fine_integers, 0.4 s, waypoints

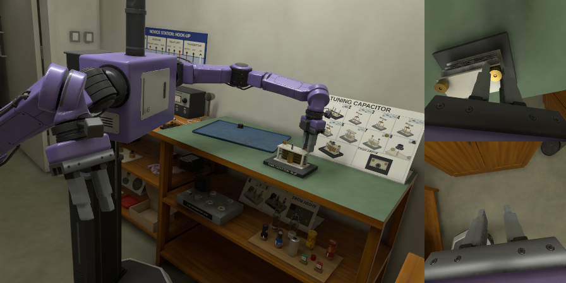R 303 -551 200, 39 -14 -91, -33 -95 1, 31. L 642 326 98, 0 0 -100, 66 -75 0, 21. Base. Camera 622 -971 511, -27 91 -32, 95 31 9
30269,-55132,20025,29529,-4923,6470,3060,64157,32554,9840,-29347,-11135,-14,2061,0,0,0

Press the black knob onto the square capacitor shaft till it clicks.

30274,-55134,20024,29529,-4923,6470,3060,64109,32580,10421,-29378,-11053,-14,3062,7,1,-2
